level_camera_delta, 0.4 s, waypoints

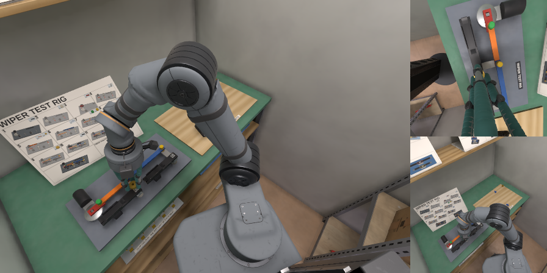R -257 619 264, -14 98 -13, -97 -11 21, 26. Camera 731, 0 79 61, 100 0 0

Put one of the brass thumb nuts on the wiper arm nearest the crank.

R499512499499501500475
